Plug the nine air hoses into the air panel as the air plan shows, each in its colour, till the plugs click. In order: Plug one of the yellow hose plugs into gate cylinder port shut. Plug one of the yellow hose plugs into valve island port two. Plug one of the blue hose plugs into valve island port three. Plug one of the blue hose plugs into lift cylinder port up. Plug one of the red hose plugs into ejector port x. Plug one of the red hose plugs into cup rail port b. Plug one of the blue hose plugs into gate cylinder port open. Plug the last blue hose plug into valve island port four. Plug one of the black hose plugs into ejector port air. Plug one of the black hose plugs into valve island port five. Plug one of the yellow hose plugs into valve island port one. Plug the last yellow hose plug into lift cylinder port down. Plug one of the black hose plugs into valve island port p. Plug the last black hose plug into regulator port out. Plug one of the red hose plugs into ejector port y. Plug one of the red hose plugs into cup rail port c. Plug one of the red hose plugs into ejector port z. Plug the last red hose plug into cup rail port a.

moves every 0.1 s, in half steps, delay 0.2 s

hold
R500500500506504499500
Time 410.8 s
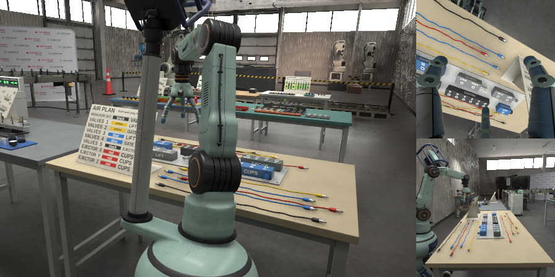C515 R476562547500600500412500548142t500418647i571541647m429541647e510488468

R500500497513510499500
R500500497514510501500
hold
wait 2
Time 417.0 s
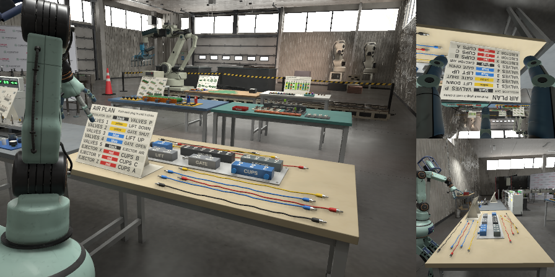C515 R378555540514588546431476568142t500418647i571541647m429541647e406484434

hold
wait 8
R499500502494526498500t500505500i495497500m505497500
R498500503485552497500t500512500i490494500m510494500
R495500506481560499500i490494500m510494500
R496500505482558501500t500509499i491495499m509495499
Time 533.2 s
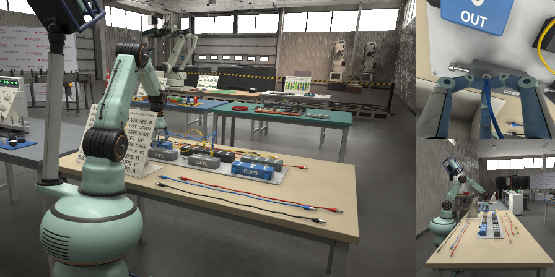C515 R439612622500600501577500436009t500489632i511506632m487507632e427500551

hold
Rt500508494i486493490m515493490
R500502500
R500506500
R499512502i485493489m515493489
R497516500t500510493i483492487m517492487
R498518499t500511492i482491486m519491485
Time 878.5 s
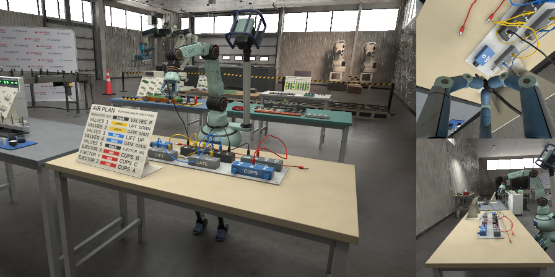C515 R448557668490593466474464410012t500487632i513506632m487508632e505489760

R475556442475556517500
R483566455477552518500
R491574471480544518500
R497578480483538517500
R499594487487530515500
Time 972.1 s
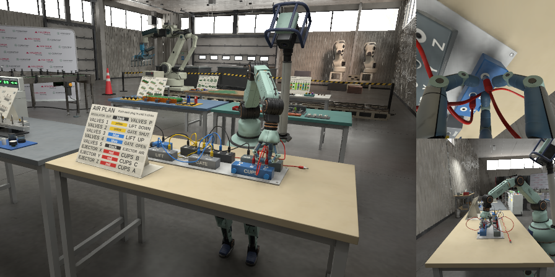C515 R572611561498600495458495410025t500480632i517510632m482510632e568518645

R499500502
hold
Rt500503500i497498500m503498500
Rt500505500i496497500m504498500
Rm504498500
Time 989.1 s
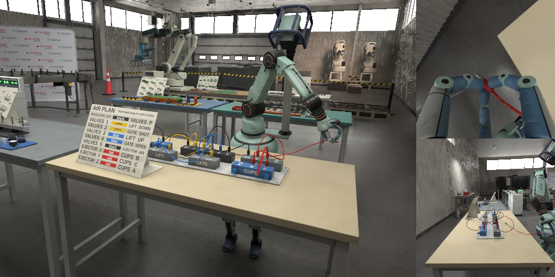C515 R677598636557582499418557502012t500488631i513506633m486506633e595496692

R453410459499476529500
R438422455498472533500i490499494
R424444452494470535500
R413460449492468539500
R409478451489466539500
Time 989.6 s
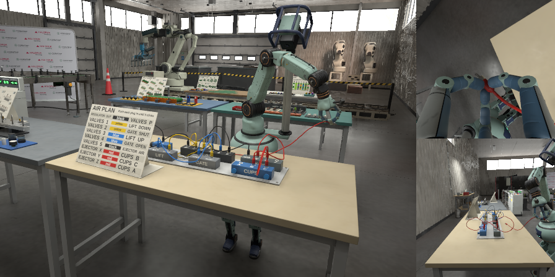C515 R663574625536593507408537483011t500489631i513506633m487507633e594497691

R405490451486462539500t500500501
R404498452483462540500
R404502452481462540500
R405502454477462538500
R404502455476462537500
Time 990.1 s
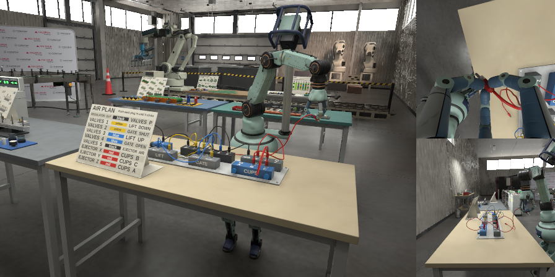C515 R637570612500600500413500451011t500489631i513506633m486507633e594499688

R403504457473462534500
R400506454470462530500m510498494
R402512454470464528500
R406524456471466526500
R416546459472468522500
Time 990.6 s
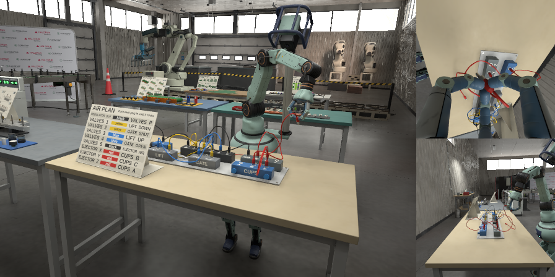C515 R609570598475592471439461431011t500489631i513507633m486507633e587494694

R428568460473470517500
R451588469477476515500m510499494
R472602477483482510500
R491600486489488505500
R499588494
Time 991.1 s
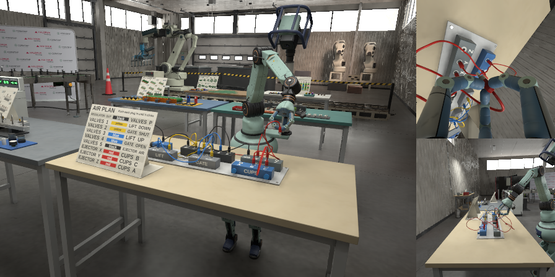C515 R589586587471577443466436431011t500489631i512507633m486506633e583495692

R504568498t500499500
R504548498t500498501i491498495m509500495
R501526498i493499495m508500496
hold
Rt500499501i495499497m506500497
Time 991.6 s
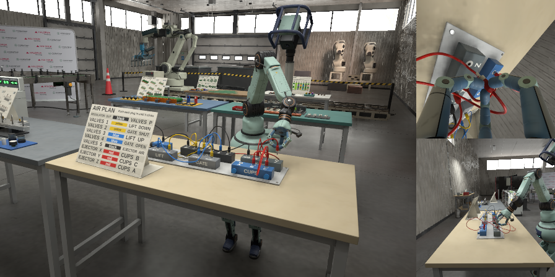C515 R589604585472575440469434432012t500488631i512507633m486506633e585500684

hold
Ri494498497
Ri495499497
Rm505500497
Ri494499497m506500497
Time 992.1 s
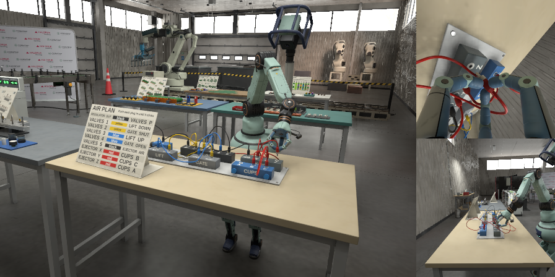C515 R589605585472575440469434432013t500487632i513507633m487507633e585500684

Rt500501499i494498496
Rt500502499i493498496m507499497
hold
Rt500501499m507499496
hold
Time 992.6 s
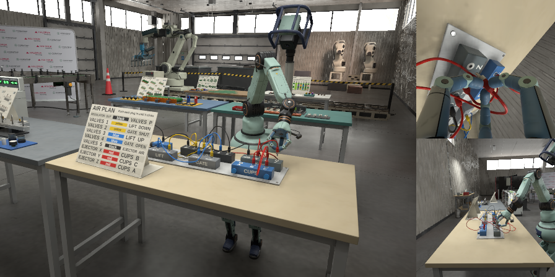C515 R589605585472575440469434432012t500487632i513507633m487506633e585500684

hold
Rm507500496
hold
hold
hold
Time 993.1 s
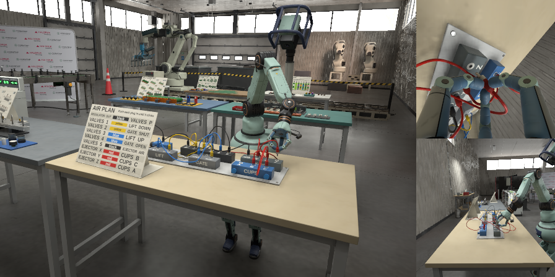C515 R589605585472575440469434432012t500488631i513507633m487506633e585500684

R500502500
R500506500502500501500
R500508500
R500508500500500503500
R500510500
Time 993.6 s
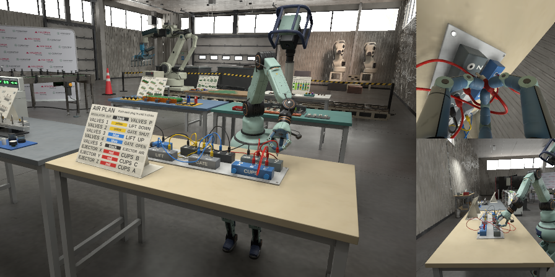C515 R589605585472575441469434431012t500488631i513507633m487506633e585501683

R500510500500500503500t500500501
R500510500
R502510501502500501500i492498495
R502510501503498502500
R500508500
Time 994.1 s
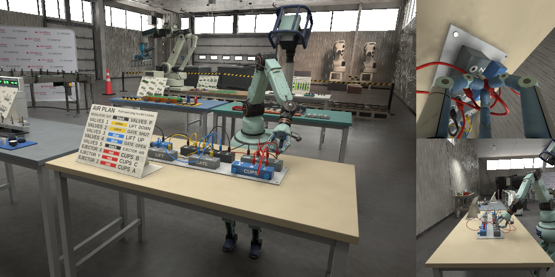C515 R589608585470575441470434431012t500488632i513507633m487506633e586502682

R500508500500500503500
R500508500
R500506500
hold
R500504500m508500496
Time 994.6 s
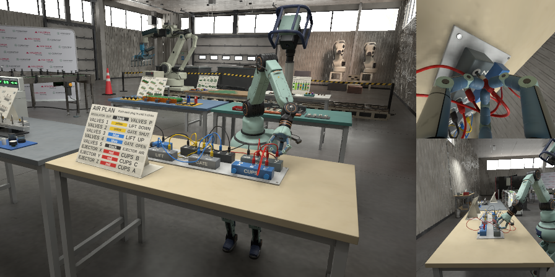C515 R589610585469575442472434430012t500488632i513507633m487507633e586503680

R500506500
R500506500t500502498i493497496m506497496
R500500500i492496496m507497496
Rt500503498i492496495
hold
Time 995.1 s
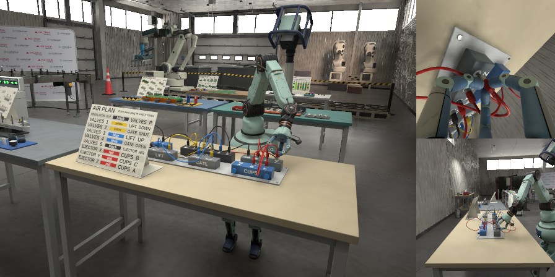C515 R589611585469575442472434430011t500489631i513507633m487507633e586503680

hold
Rt500501500
hold
Rt500500501i493497496m507498496
R500502503
R503502507
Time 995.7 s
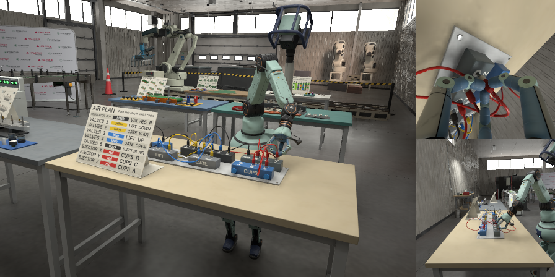C515 R589611585469575442472434430010t500490630i513506633m486506633e586503680

R501504506
R502508501t500501499i492496495m508497495
R500510500t500502499i491496495m509497495
R500510500i491496494
R500510500
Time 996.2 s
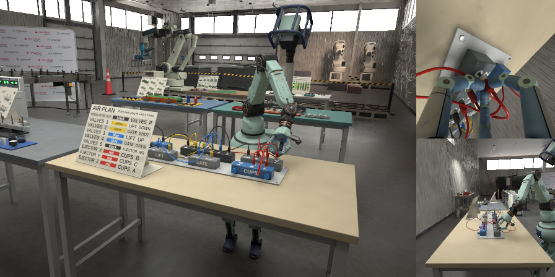C515 R589611586469575442472434430010t500490630i513507633m486506633e586503680

R500510500i491495494
R500510500
R500512500
hold
hold
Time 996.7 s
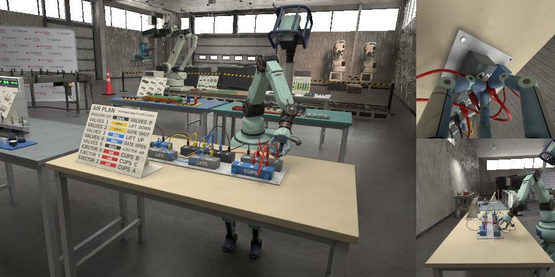C515 R589613586469575442472434430009t500492629i513507633m486506633e587504679

hold
R500496500
R500488500
R500482500t500500501i492496495
R500482500t500499501i493497496m507498496
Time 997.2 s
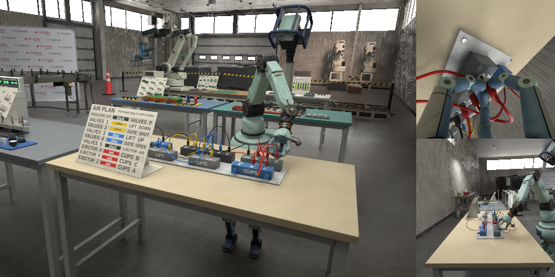C515 R589612586469575442472434430009t500491629i513506633m486505633e587503680

R500488500
hold
hold
hold
R500500503
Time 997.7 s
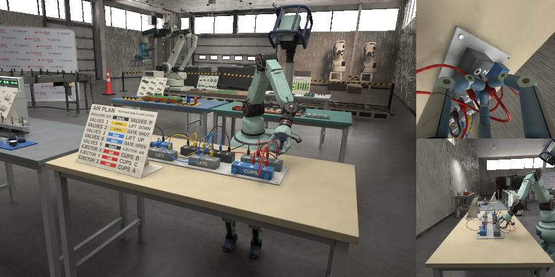C515 R589609586469575442472434430009t500490630i513505633m487505633e586502681

R501502506501498498500
R501504508
R500504510498498499500
R503502507498498499500
hold
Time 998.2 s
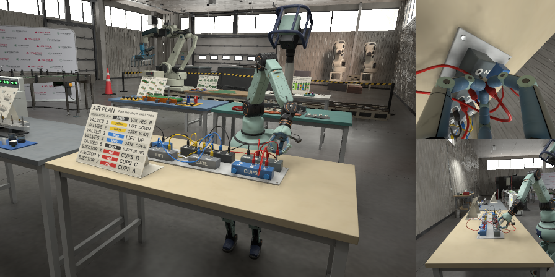C515 R589610588470576442472435430009t500490630i513505633m487505633e586502682

R500500500t500501500
hold
hold
hold
hold
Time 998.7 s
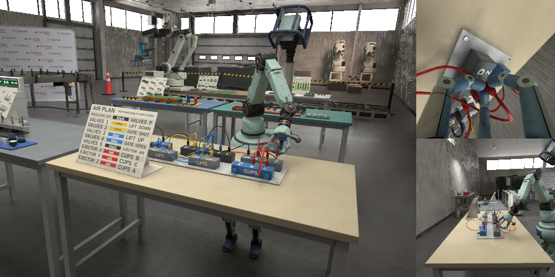C515 R590610588471575441472434430009t500490630i513505633m487505633e586502682

R500500497
R498502496
R497504493501498498500
R496504492500498497500
R496504492
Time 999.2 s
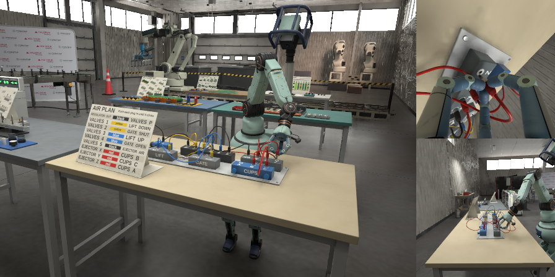C515 R589610587472576441472435429009t500490630i513505633m487505633e586502682

R497504493498498499500
R497504493
R498504496
R500504500
R500504500
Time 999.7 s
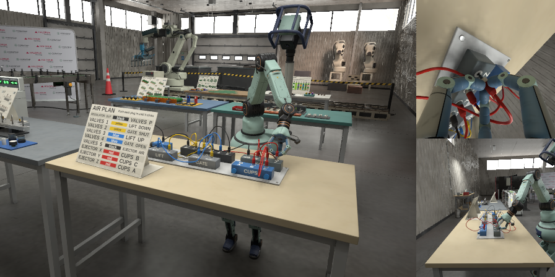C515 R589611585473575440473434430009t500490630i513505633m487505633e585503681

R500500500i492498495m508498496
Ri491497495
hold
hold
Rt500501500
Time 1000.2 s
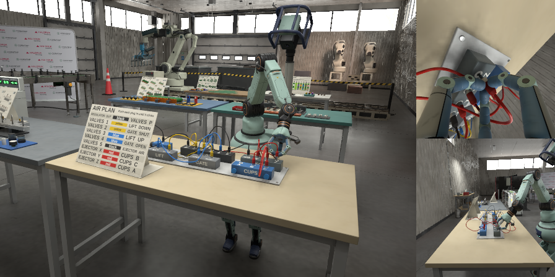C515 R589612586473575440473434430009t500491630i513505634m487505633e585503681

hold
Ri492498495
R500496500
R500494500
R500496500502498501500
R502502501502498504500
R502504501
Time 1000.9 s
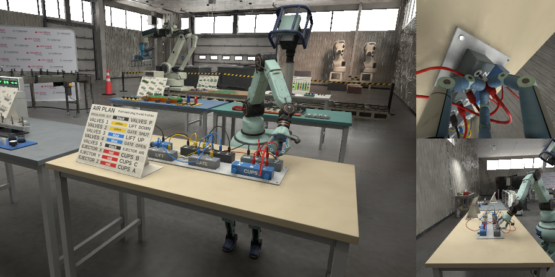C515 R589611586473576440473435429009t500491630i513505634m487505633e585502681

R500506500
R499506502
R500506500
R500500500i491497495m509498495
Rt500501500
